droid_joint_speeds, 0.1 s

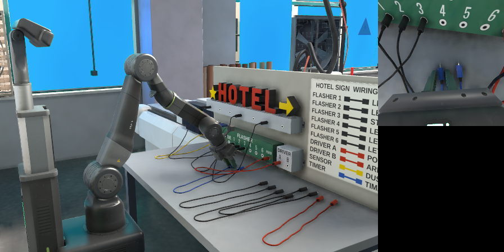R joints -4 30 93 17 23 -25, 624 2 876, 55 15 -82, 27 -96 0, 20. Torso joints 337. Base. Camera -210 -1261 1383, 44 87 -21, 89 -45 -2

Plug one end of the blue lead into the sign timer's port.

[0.00, 0.00, 0.00, 0.00, 0.00, 0.00, 1.00, 0.000, 0.000, 0.000, 0.00]
